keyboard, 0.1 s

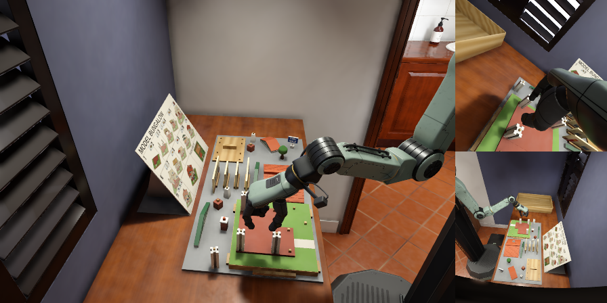R 85 652 595, -5 100 0, -99 -5 10, 21, tips 19 28 148, 20 84 150, 8 53 88, -13 48 80. Base. Camera 809, -1 57 82, 100 1 0

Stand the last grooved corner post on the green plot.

> a21 f2 s3 q2
